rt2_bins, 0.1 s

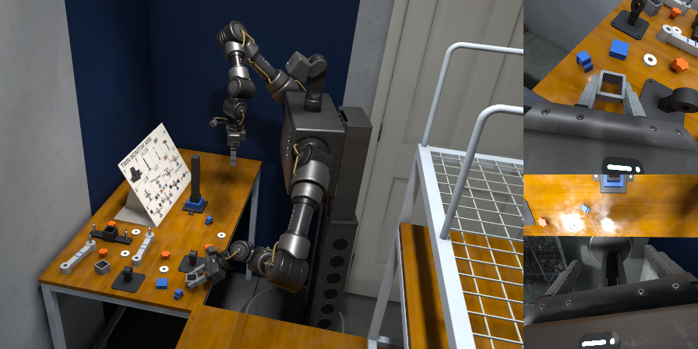R 330 -80 1082, 0 0 -100, 0 -100 0, 110. L 459 366 828, 81 8 -57, 10 -99 0, 39. Base. Camera 361 1650 2013, -8 -86 -50, -100 5 7

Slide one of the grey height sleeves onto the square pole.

0 128 128 128 128 128 128 0 129 122 140 131 133 123 255 128 128 128
